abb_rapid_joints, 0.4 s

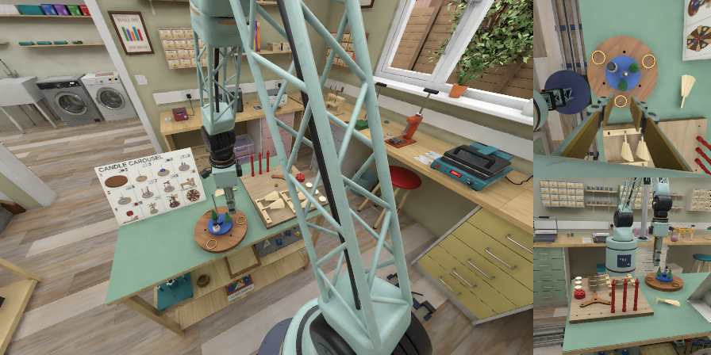R joints -10 27 129 0 23 -68, 591 95 153, 1 0 -100, 98 -21 1, 42. Torso joints 180. Base. Camera 56 175 758, 69 -32 -65, -42 -91 0
MoveAbsJ [-9.6,27.3,129.3,0.0,22.8,-68.2], vmax, fine, tool0;
g_MoveTo 41.8;
Set_torso [180.1];
Set_base [0.0,0.0,0.0];

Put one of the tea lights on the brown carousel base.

MoveAbsJ [1.4,27.3,132.0,0.4,20.4,-71.0], vmax, fine, tool0;
Set_base [-0.1,-0.1,0.0];
